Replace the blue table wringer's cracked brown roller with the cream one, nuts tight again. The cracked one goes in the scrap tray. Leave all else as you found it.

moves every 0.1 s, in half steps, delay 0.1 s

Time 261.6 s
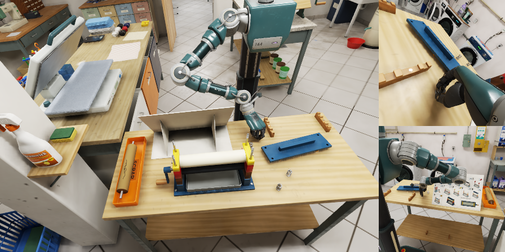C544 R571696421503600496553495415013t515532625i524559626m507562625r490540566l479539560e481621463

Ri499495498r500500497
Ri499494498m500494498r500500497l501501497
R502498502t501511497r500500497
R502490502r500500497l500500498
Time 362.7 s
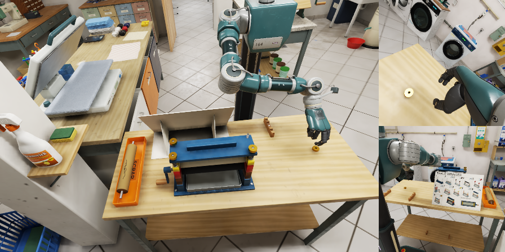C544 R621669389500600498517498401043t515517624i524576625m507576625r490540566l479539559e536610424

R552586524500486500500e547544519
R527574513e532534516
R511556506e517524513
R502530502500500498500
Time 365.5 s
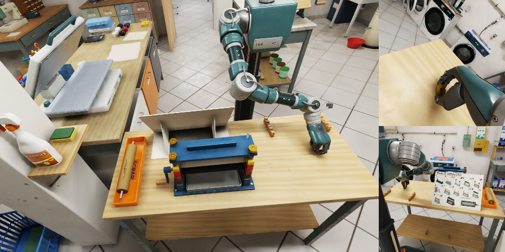C544 R635698395501600498529497404024t515528624i524567625m506567625r490540561l479539556e548624431

R498446500t500505499m500497500l500501498e489472484
R492432500i500497500r500501498l500501498e482464481
R472418494500506500500e467456478
R449412490500514500500m500496499r500501499e451456481
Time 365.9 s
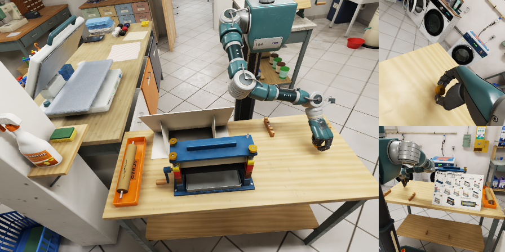C544 R634689395501600497529497404023t515528624i523566625m506567625r490541559l479541553e546619428

R423412481500522500500e434454485
R408416478500524500500e425456491
R399420476500526502500e420458496
R399420476500526502500e420456500
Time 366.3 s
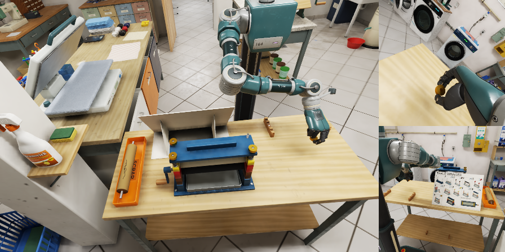C544 R620671391501600497517497402023t515528624i524566625m507566625r490542558l479541552e533610425

R399422476500526502500e422458506
R399420476500526500500e424454510
R399422476502526500500e428458515
R401420476502526500500e430456518
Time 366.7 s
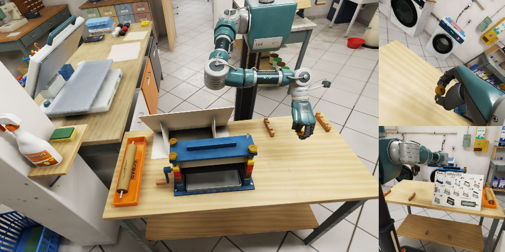C544 R600655386500600497499497400023t515528624i524566625m507566625r490542558l479541552e517602426

R401422477500526502500e433458522
R401420477500526502500e439454523
R399426476500526502500e440458527
R399430474500526500500e443464530
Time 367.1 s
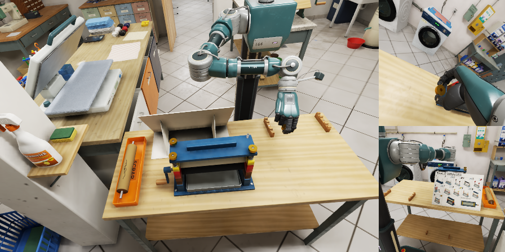C544 R581642382500600497483497401023t515528624i524566625m507566625r490542558l479541552e503593430

R392448473500526502500e440476537
R388464474500524502500e441482541
R390484474500524502500e449490539
R401496477500520500500e455498538
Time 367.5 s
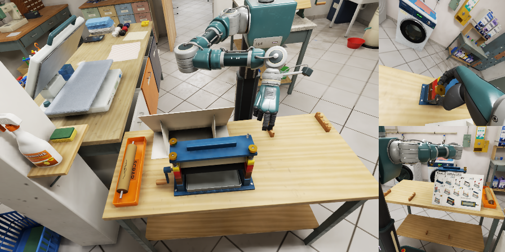C544 R557628376499600498464498407023t515528624i524566625m507566625r490542558l479541552e492587437

R429504482498516500500e471504526
R460512492e481508518
R485510497500504502500e491506508
Re496500503
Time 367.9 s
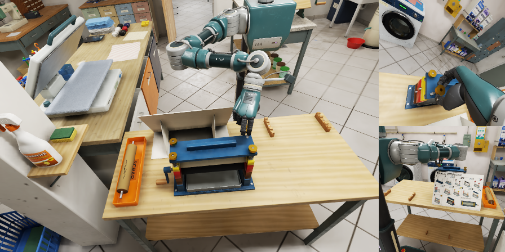C544 R541629372499600497454497411023t515528624i524566625m507566625r490542558l479541552e485587443

hold
hold
hold
hold
hold
